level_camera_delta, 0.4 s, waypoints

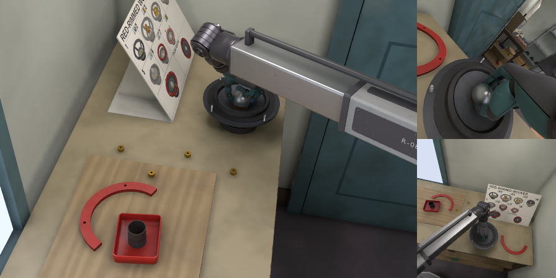R 158 963 1168, 0 100 1, 99 0 10, 42, tips 15 17 122, 24 75 123, 7 74 123, -8 29 64, -17 31 57. Base. Camera 1059, 5 70 72, 100 -7 0

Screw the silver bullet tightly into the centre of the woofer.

R500502500499516499502t500499500i500501500m500501500r500500499l501500501 B500500500
